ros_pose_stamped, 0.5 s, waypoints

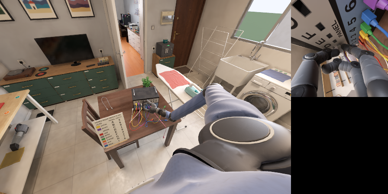R 793 -434 898, 90 43 -6, -29 49 -82, 0, tips 0 -11 167, 15 14 177, -15 -25 119. Base. Camera 124 -54 1738, 61 -39 -69, -54 -84 0
pose: {position: {x: 0.7934, y: -0.4338, z: 0.8984}, orientation: {x: -0.472, y: 0.552, z: -0.176, w: 0.664}}
gripper: {position: 0.0000}
thumb: {thumb_x: 0.0000, thumb_y: -0.0106, thumb_z: 0.1668}
index: {index_x: 0.0152, index_y: 0.0136, index_z: 0.1768}
middle: {middle_x: -0.0152, middle_y: -0.0254, middle_z: 0.1193}
base: {forward: 0.0000, left: 0.0000, turn_left: 0.000}

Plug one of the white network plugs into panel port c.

pose: {position: {x: 0.7949, y: -0.4339, z: 0.8985}, orientation: {x: -0.472, y: 0.553, z: -0.176, w: 0.664}}
gripper: {position: 0.0005}
thumb: {thumb_x: 0.0000, thumb_y: -0.0256, thumb_z: 0.1698}
index: {index_x: 0.0152, index_y: 0.0236, index_z: 0.1768}
